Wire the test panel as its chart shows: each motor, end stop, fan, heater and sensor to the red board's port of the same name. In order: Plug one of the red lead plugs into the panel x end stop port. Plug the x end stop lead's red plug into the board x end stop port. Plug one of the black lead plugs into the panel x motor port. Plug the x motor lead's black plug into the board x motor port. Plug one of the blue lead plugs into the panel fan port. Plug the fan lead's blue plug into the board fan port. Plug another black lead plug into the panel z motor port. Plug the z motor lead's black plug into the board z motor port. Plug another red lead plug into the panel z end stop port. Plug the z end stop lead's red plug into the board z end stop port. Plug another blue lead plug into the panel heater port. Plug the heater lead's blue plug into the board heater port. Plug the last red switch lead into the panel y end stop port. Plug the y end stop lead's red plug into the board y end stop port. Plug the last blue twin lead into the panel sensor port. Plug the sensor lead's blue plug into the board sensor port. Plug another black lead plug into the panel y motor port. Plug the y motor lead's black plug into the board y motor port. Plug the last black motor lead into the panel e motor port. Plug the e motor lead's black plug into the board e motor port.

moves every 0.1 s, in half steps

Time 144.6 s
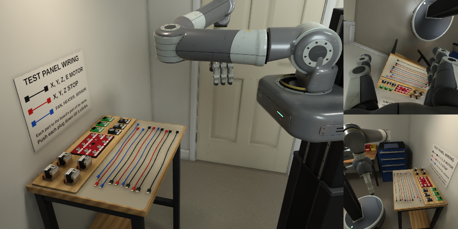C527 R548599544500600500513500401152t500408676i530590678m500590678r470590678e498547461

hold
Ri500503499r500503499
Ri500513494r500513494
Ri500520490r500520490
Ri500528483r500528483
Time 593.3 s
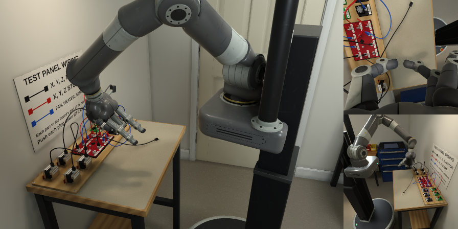C527 R442634480519594528587497451011t500481657i530622659m500516660r470625657e501513423

R569524567507522490500
R565528570507522490500
R565530570507522490500
R565530570509522491500
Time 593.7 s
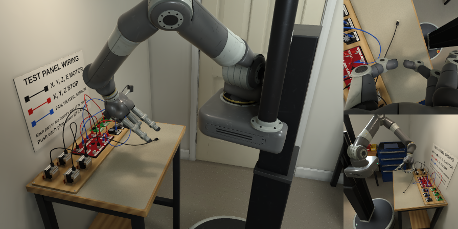C527 R457640494531591528577494437011t500481657i530622659m500516660r470625657e496516425

R564530569509522491500
R557536568506520492500e457530527
R549548570505516491500e449538537
R535560568502512492500
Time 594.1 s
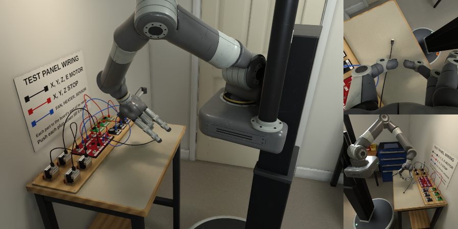C527 R470649510541587527567492426011t500481657i530622659m500516660r470625657e486524431

R523566561501508494500
R515560550500506496500
R511548539499504497500
R505530525498502499500
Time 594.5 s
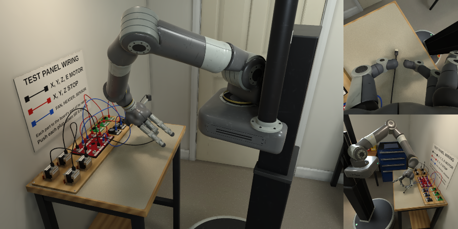C527 R474662521546585525562489422011t500481657i530622659m500516660r470625657e476535440

R503518515500502500500
hold
R501502503500500500500
hold
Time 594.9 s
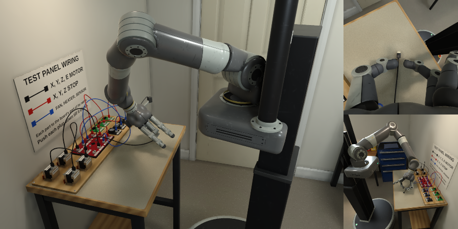C527 R475664523547585524561489422011t500481657i530622659m500516660r470625657e474537442

hold
R508518506
R518538514500502500500
R515540514
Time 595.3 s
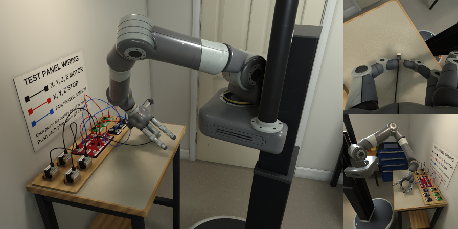C527 R476667524547585524561488422011t500481657i530622659m500516660r470625657e472540443

R507530508
R504520502
R502512501
R500506500
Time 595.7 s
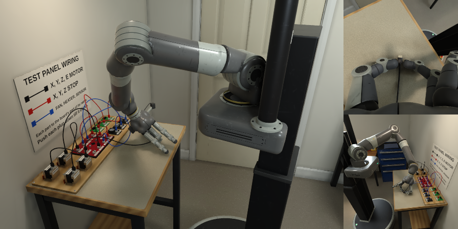C527 R477673526547585524560488421011t500482657i530622659m500516660r470625657e470544445

hold
Rt500500501
hold
Rt500503501i500503497m500496500
Rt500504501m500495500
hold
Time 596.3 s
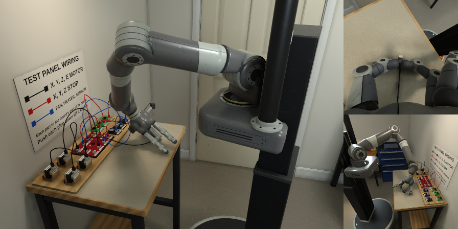C527 R477673526547585524560489421007t500483658i530621660m500514660r470625657e470544445

R503502499t500504500m500495500
R503502499t500500499i500503497m500498499r500499501
Rt500501499i500500499m500497498r500495505
Ri500499501r500493506
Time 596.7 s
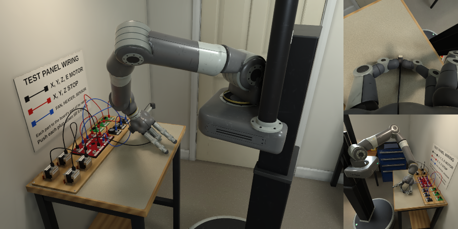C527 R477673526547585524560489421005t500484658i530620661m500513660r470624658e471544445

Rt500501499i500498501r500493506
Rr500495504
Ri500499501r500495504
Ri500494504
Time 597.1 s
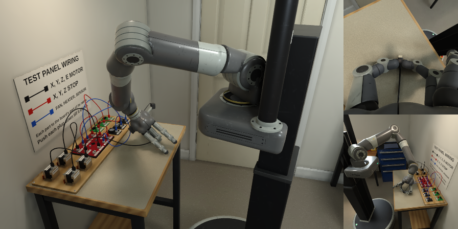C527 R477673526547585524560488421005t500484657i530618663m500513660r470618663e470544445

Rt500503499i500494504m500496498r500497503
R500494500t500506497i500497502m500490495
R500484500t500510495i500494504m500484491r500496503
R502476501i500492505r500495504
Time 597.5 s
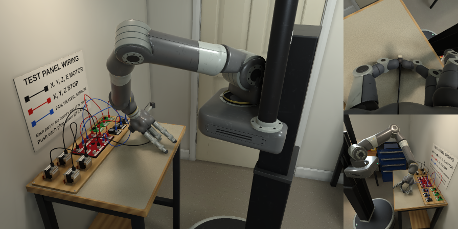C527 R477672526547585523560488421005t500484658i530612667m500512660r470614666e471543445

R502472501t500507496m500490494r500496503
R500476500t500505497i500492505m500492496r500497502
R498484499i500492504r500497502
R500492500
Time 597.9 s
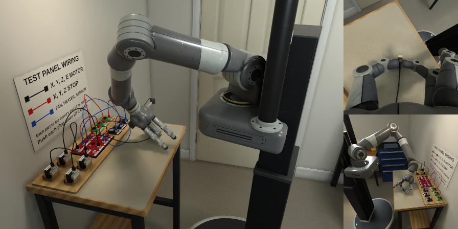C527 R478667526547585524561488421005t500484658i530603673m500512660r470609669e473539444

Ri500495502r500498501
Ri500496502
Rr500498501
R500496500r500496502
R496474494496498507500
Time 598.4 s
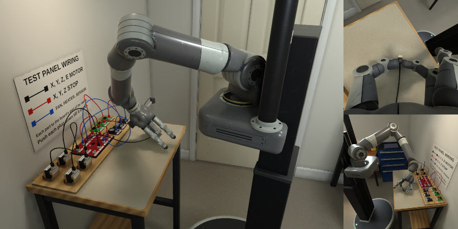C527 R478666526547585524561488421005t500484658i530595676m500512660r470605671e473539443

R494448486489494517500r500496502
R490428479485490524500r500496502
R488418476483488525500t500506497m500491495r500496502
R478420468481488524500t500507496m500489494r500496502
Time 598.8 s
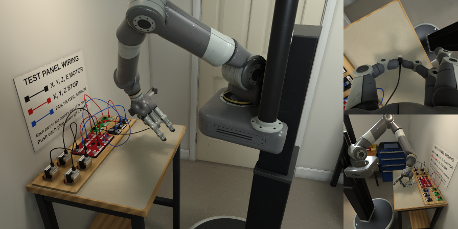C527 R475652521531593518567491427005t500484658i530595676m500512660r470600674e484518446

R471426460479488523500t500508495m500488493r500497501e575398534
R459438449477488522500t500510494m500486491r500497501
R451446443478488520500m500484490r500497501
R445452440477488519500t500512493m500482489r500497501
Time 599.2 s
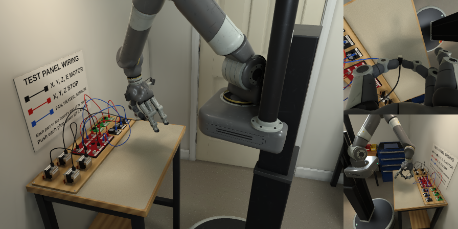C527 R466638511513599505575493435005t500484658i530595676m500512660r470596676e499499452

R442454438477488519500
R441460445477486519500t500513493
R438472446475486518500
R431500455472488519500
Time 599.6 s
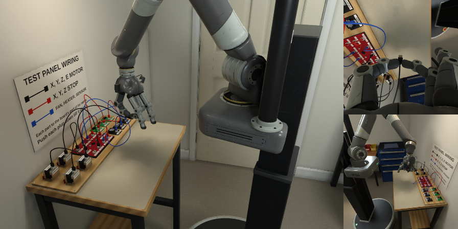C527 R452629497499599488583494444004t500484658i530595676m500512660r470594676e507492459

R426526469472490519500
R422546480473490518500
R422556485471490517500
R423562487471492517500
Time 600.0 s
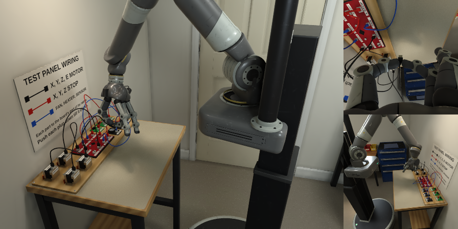C527 R435637491489594468588494452004t500484659i530595676m500512660r470594676e494500469

R424564490473492518500
R428568504473494518500
R435568516474496516500
R449560525478498511500t500513492m500480488
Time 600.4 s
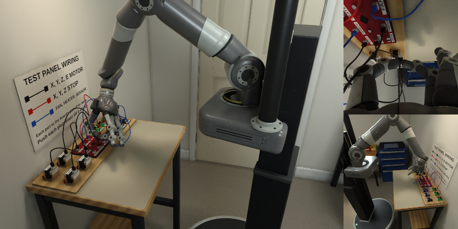C527 R421649490482586452590496458004t500484659i530595676m500512660r470594676e480516483

R465548525485500508500
R478534516490500506500
R488522510494500504500t500512493i500499500m500482490
R494512508t500511494m500484491
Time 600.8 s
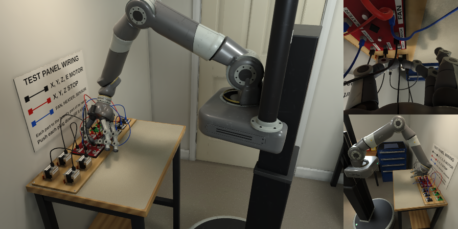C527 R414658494478580443591496460004t500484659i530595676m500512660r470594676e475526492

R498504504499502502500t500507496i500498500m500489495r500498501
Ri500499500r500499500
Ri500501500
Rr500501500
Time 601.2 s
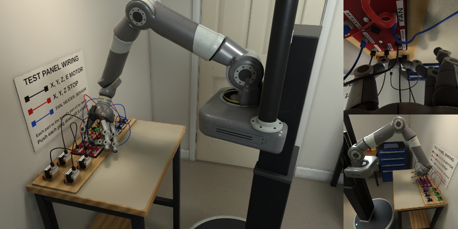C527 R413658495477579443591496459004t500484659i530593677m500512661r470593677e475527493

hold
hold
R501508503497494501500
R502518505494490504500
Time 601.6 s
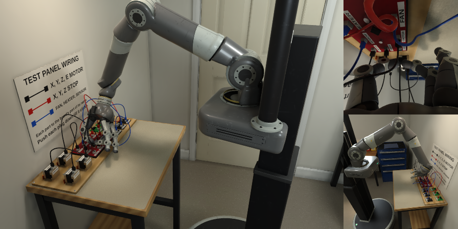C527 R413660495479578441592497462004t500484659i530594677m500512661r470594677e475528494

R502522505495492502500
R499516502
R499510493
R497504492
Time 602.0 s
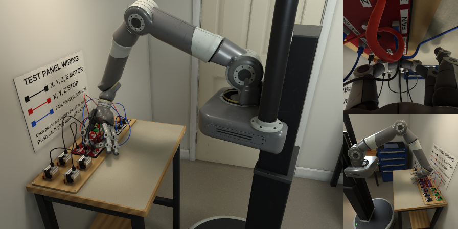C527 R413663495480577439593496464004t500484659i530594677m500512661r470594677e473532496

R498502495
hold
hold
hold
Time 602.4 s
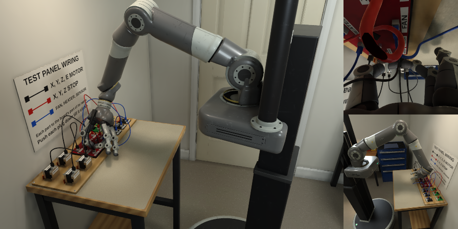C527 R413663494479577440593496464004t500484659i530594677m500512661r470594677e473532496

R499502497
R498506495
hold
R500504500t500509495m500487493
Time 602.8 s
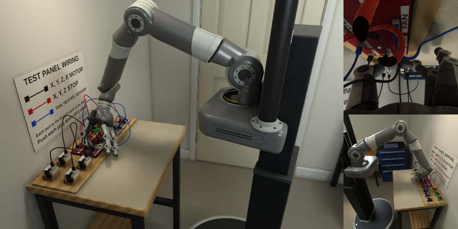C527 R413663494479577440593497464004t500484659i530594677m500512661r470594677e473532496

R501502503510496498500t500510494m500486491
R503502504520492497500t500511493m500484490
R503500504523492494500t500512493m500482489
R504500506525492495500t500513492m500480487
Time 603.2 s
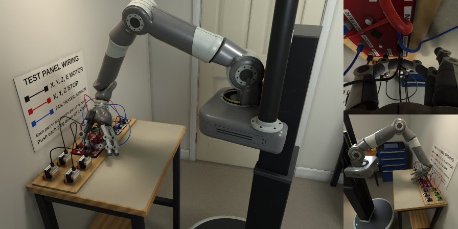C527 R413664494484585449595498468004t500484659i530594677m500512661r470594677e472530489

R503500508525490495500t500514492
R504500506523492494500
R500502504515496497500
R501502503
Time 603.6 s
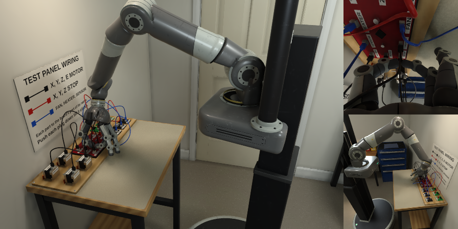C527 R413663495489591460596500473004t500485659i530594677m500512661r470594677e472528480

hold
hold
hold
hold
